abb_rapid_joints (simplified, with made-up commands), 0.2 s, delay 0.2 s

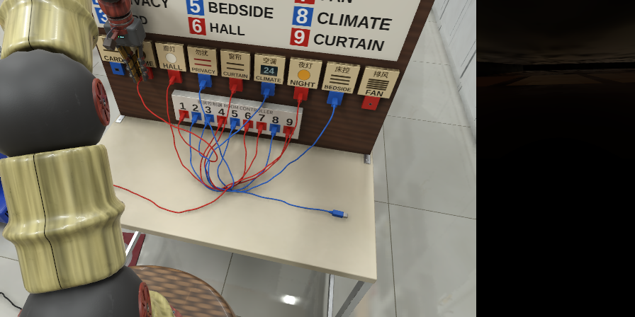R joints -21 43 21 55 -4 55 26, 774 275 230, 12 -1 -99, -5 -100 1, 13. Torso joints 313. Camera -42 -174 820, 66 12 -74, 17 -99 -1
MoveAbsJ [-21.3,42.9,20.6,54.7,-3.7,55.3,26.2], v10, fine, tool0;
g_MoveTo 13.2;
Set_torso [313.0];

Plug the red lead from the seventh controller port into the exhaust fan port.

MoveAbsJ [-21.3,42.8,20.6,54.8,-3.6,55.8,26.2], v20, fine, tool0;
g_MoveTo 27.0;
